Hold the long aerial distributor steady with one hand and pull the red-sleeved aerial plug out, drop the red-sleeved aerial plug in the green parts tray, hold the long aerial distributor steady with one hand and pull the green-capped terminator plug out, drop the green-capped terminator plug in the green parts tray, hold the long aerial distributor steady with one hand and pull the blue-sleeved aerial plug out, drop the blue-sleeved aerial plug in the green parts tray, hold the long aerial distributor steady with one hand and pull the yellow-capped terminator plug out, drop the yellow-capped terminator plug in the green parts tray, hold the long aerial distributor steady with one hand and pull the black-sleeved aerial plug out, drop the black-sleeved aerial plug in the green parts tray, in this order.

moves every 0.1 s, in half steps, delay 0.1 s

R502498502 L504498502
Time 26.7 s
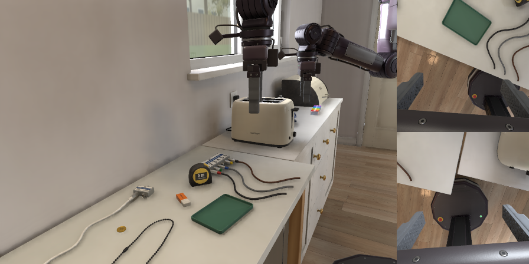C516 R589548496500600500527500596110e672524516 L525533405500600500527500596110e582451361

B503503501
R504500500 B509512505
B518524510
B526535513
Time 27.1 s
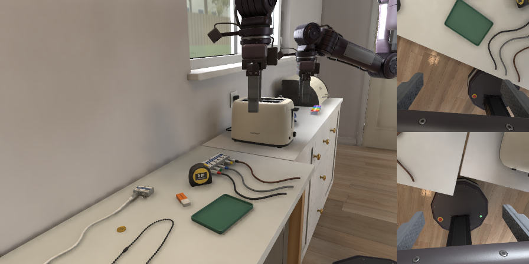C516 R584548492500600500525501597110e666524512 L523532400500600499525501597110e578451356

R491500489 B531542516
B534546518
B534545518
B530541516
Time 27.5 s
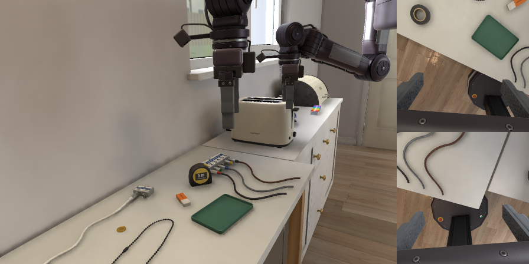C516 R561548470501600500520500598110e644524496 L504534375501600500520500598110e565451336

B525534513
B517524509
B509512505
hold
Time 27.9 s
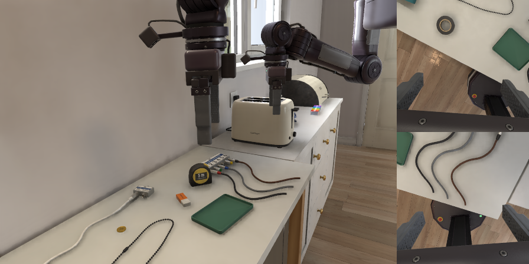C516 R550548458500600500517499598110e633524487 L497534361500600500517500599110e558451324

hold
L503496505
hold
hold
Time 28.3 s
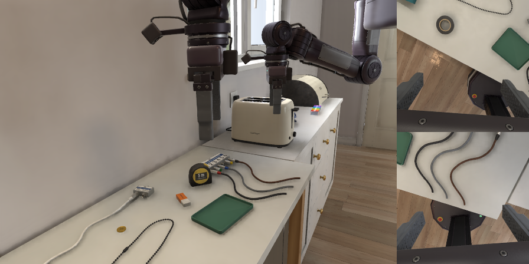C516 R552548460500600500518500598110e632524487 L498533363500600500517500598110e558451324

hold
hold
hold
hold
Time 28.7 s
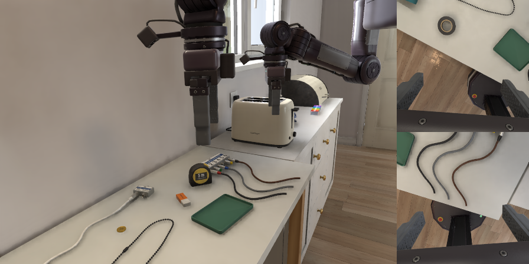C516 R551548459500600500517500598110e632524487 L497534362500600500517500599110e558451324

hold
R500498500
R489498496501498504500
R475498492502494511500 L502500500
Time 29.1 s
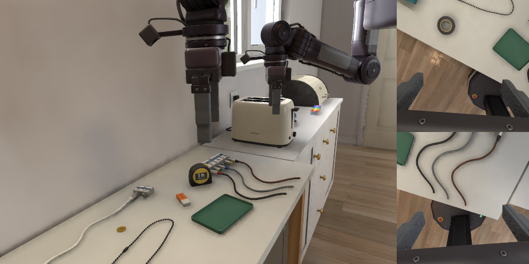C516 R550548459499600500517500599110e631524487 L497533362500600500517500599110e558451324

R460498487505488517500
R442496482506484525500
R429492474505480531500
R419488462504476535500
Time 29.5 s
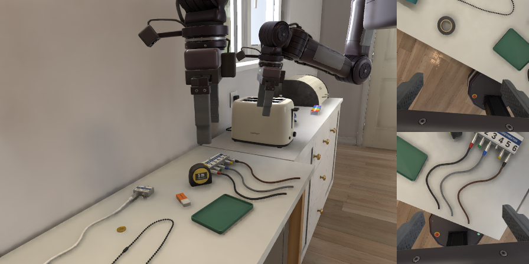C516 R537547454481598503505498600110e624523491 L497534362500600500517500599110e558451324

R411484452505470539500
R409482442503466541500
R412484434501460541500
R419486429501454541500e431474533
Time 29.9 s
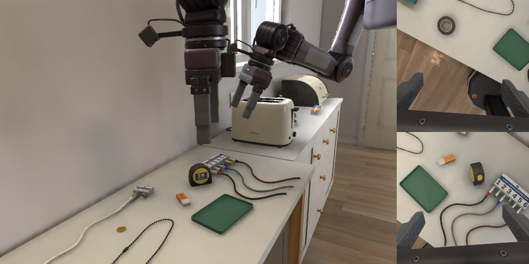C516 R517544441453588498481492598110e611520497 L497534362500600500517500599110e558451324

R429492429500452536500e424464542
R442502435499450528500e426458540
R457514446500448522500e428452540
R470526462500448514500e432444543
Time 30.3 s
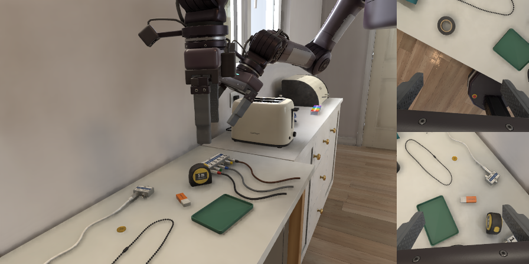C516 R503545427439576478449483585110e595511506 L497534362500600500517500599110e558451324

R480536486501450504500e434438539
R487542514505454495500e437432538
R493544541507460485500e439426534
R496538568508468479500e446422531
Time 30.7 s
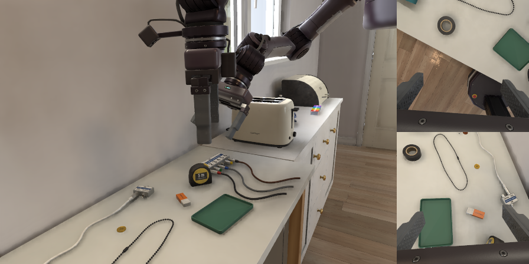C516 R499554428451579462423482562110e582496515 L497534362500600500517500599110e558451324

R496528591508476475500e452422528
R498516607509484471500e459422523
R498502615509492469500e466424519
R500488618507500471500e473428516
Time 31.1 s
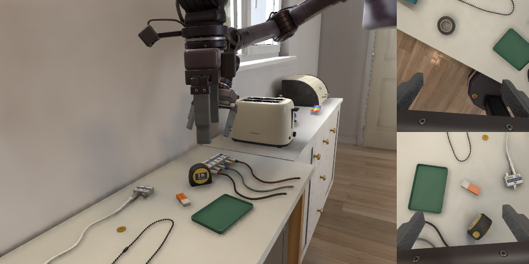C516 R498559450474589462414496551110e574480522 L497533362500600500517500599110e558451324

R501476614505504472500e478434512
R502468606504508474500e484440509
R502464594504512478500e487448506
R505464578501512482500e491456505
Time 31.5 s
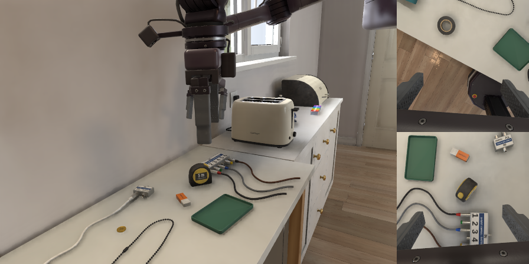C516 R498552473489593466418510556110e571466527 L497534362500600500517500599110e558451324

R505466564500510486500e492464501
R504472545502508490500e492472497
R503480529501506494500
R504490515
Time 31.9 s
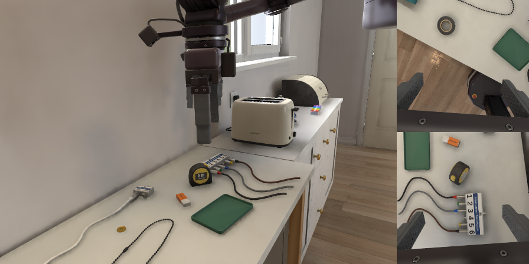C516 R498547484494594467423517561110e571460529 L497534362500600500517500599110e558451324

hold
R504500501
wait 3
R506498501
R508498501
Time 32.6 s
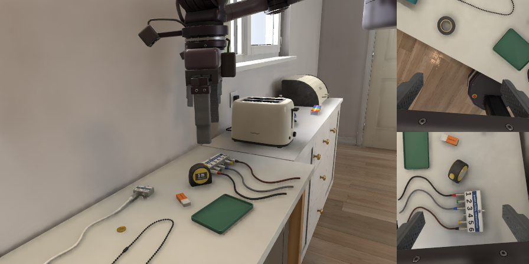C516 R498546485494594467423517561110e571460529 L497533362500600500517500599110e558451324

hold
hold
hold
R504498501500500498460 L504498515502502502460e490494508
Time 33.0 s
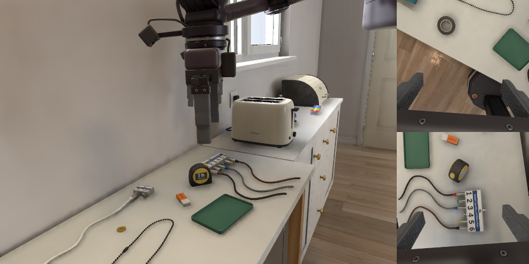C516 R498546485494594467423517561110e571460529 L497533362500600500517500599110e558451324

R504498501498500498460 L505498531503506507460e495486505
R504498501498500500460 L509498556503510509460e488478512
R506498503500500500460 L510496581504512511500e482476521
R503498505500500500472 L511496599506514513460e477482526
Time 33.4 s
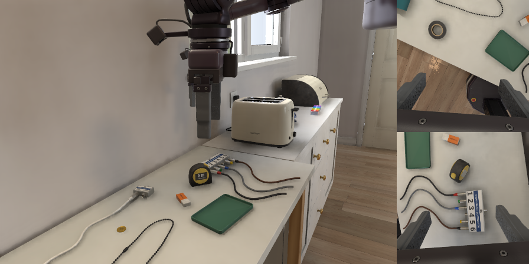C516 R498546484495594467423518561077e571460529 L498533374494600503524499597089e557447325

L514498606506514513460
L514498608506512511460
L512498608506512511460
L512498608506514513469
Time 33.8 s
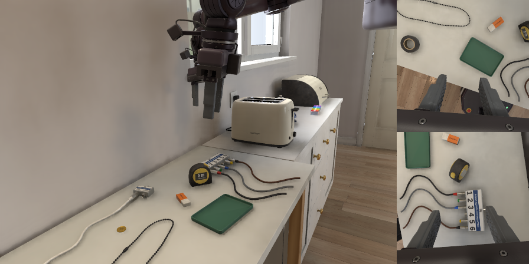C516 R498546485496594467423518561063e571460528 L500533397486599508534497594031e551447333

L512498608506514513500e464502557
L514498608506514513500e463504559
L512498608506514513500e469516560
L512500608506512511500e470518566
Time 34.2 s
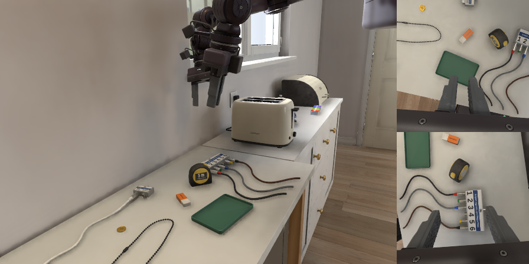C516 R498546485496594467423518561063e571460528 L502533422477596514544497590014e544449345

L512498608506512511500e472512568
L512498608506514513500e476510571
L512500606506514513500e481510576
L512512604506514513500e485514577
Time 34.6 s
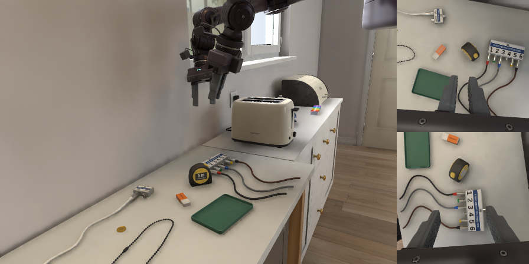C516 R498546485496594466423518561063e571460529 L504534446470593521553498585014e539451360

L512524604506512513500e489522577
L510542593506512511500e496532572
L509556577506512511500e502540561
L506552548505508509500e503534539
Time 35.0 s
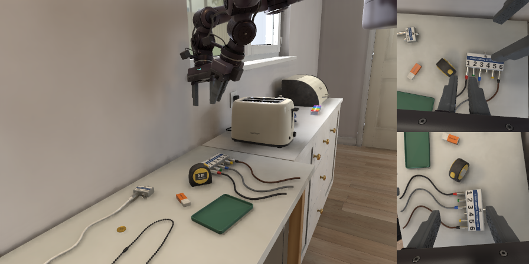C516 R498546485496594466423518561063e571460529 L506543467465589527561500579014e538457376

L504538521503504505500e504522525
L503520505e502512511
hold
hold
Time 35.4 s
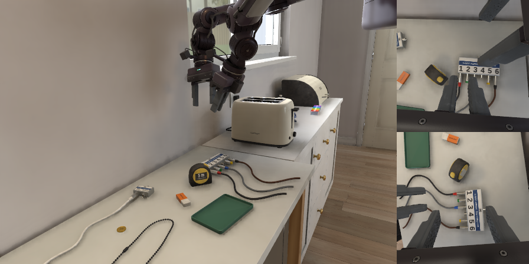C516 R498546485496594466423518561063e571460529 L507548470463588529562500578014e538460379

hold
hold
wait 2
R503496494 L503496496
L503496494
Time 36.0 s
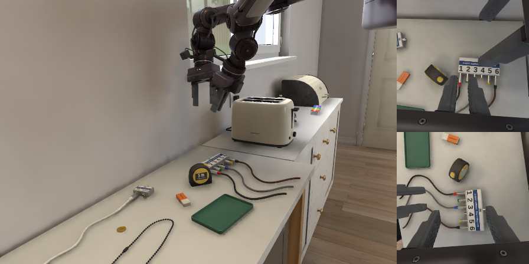C516 R498546485496594466423518561063e571460528 L507548470463588529562500578014e538460379

hold
hold
hold
R505502497 L502502498
R505510497e495512491 L502510498e501512504
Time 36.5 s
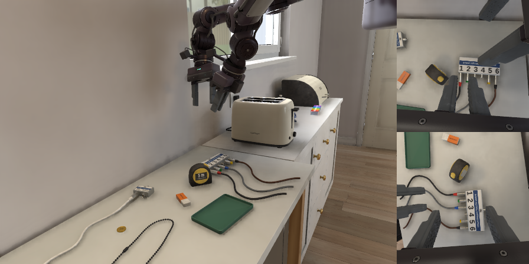C516 R498546485496594466423518561063e571460528 L507548470463588529562500578014e538460379

R503520496e495524491 L502520498e499524504
R502530498e495534491 L502530498e500536502
R502538498e495542491 L502538498e502542502
R502548498e494546489 L501548496e501546504
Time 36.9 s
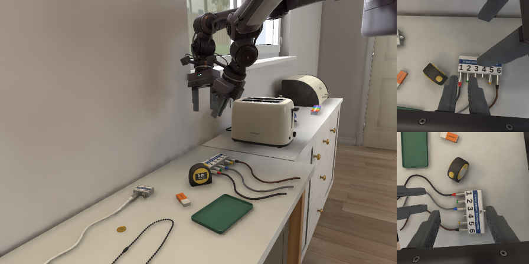C516 R498553485495594466423518561063e571467528 L507555470463588529562500578014e538467379

R505550497e494548489 L503552496e501550504
R502544498e495546491 L502546498e501548504
R502540498e495544491 L502540498e501546504
R502540498e495544491 L504538499e500544502
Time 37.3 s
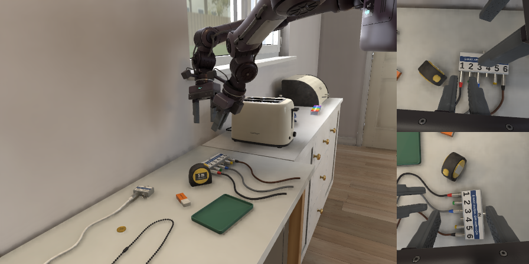C516 R498564485496594466423518561063e571477528 L507566470463588529562500578014e539477379

R503542496e495544491 L502540498e501546504
R505542497e495546491 L502544498e501546504
R502538498e495542493 L502538498e501542504
R502540498e495542491 L502540498e500544502
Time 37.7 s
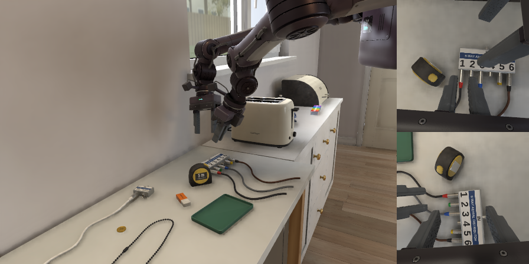C516 R498574485496594466423518561063e571487528 L507576470463588529562500578014e539487379

R502542498e495546491 L502544498e502548502
R504540499e495546493 L502542498e502546502
R502540498e495544493 L502540498e500544502
R503542496e495544491 L502540498e500544502
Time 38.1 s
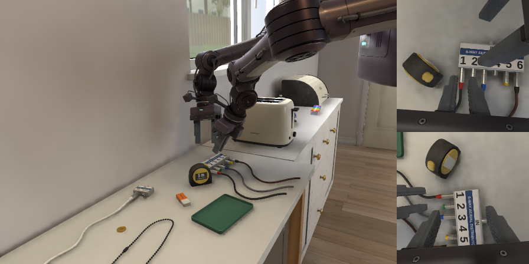C516 R498583485495594466423518561063e571496528 L507585470463588529562500578014e539497379

R503542496e495544491 L503540496e500546502
R502538498e495544493 L500538498e500544502
R502532498e497540495 L500532498e500540502
R504520499e497530495 L502522498e500528502
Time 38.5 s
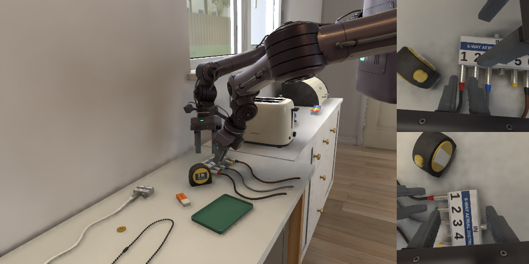C516 R498592485495594466423518561063e571506528 L507594470463588529562500578014e538506379

R504508499 L502510498e500514502
R504502499
hold
hold
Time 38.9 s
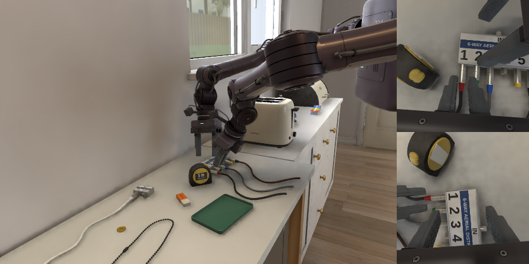C516 R498594485495594466423518561063e571507528 L507595470463588529562500578014e538508379

hold
R502502498
R505512497 L500506498
R507522495502500502500 L500514500
R509530495 L498522502
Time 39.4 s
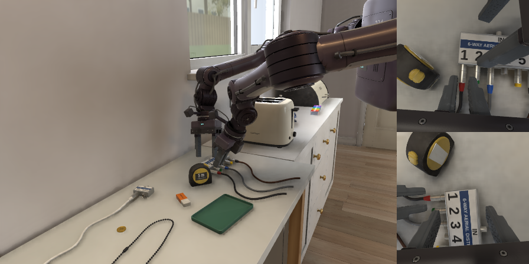C516 R499596484495594467423518561063e571509528 L507597470463588529562500578014e539509379

R509534495500500502460 L498526502
R507528495500500500460 L498526502
R505516497500500500460 L498520502
L500514500
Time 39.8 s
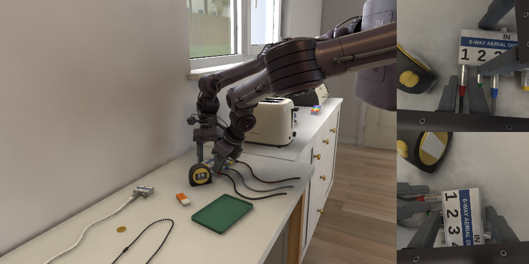C516 R500602484495594467423517561063e571512528 L506602471463588529562500578014e539512381

L502510498
R502498498500500500490
R502498498500500500490
R502498498500500500490
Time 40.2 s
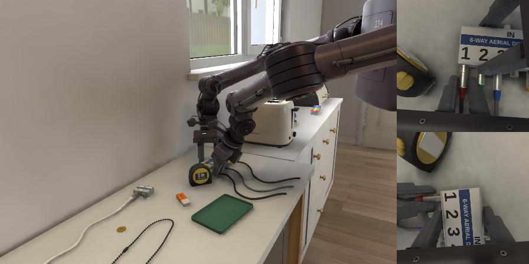C516 R500603484495594467423517561057e571512528 L506604471463588529562500578014e539513381

L500498498500500500486
hold
hold
hold
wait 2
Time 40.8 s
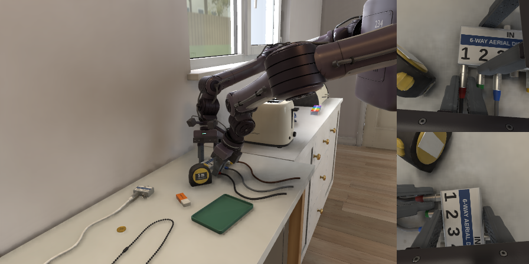C516 R500603484495594467423517561056e571512528 L505604471464588529562500578010e539513381

hold
R500500498 L507498493
R500502500 L514498490
L521498485
L528500478
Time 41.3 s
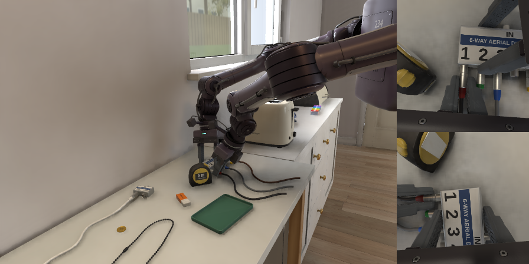C516 R500603483496594465422519559056e571512527 L506604470463588529562500579010e539513380

L530500477
R499504504 L526498480e498494486
L512498490
hold
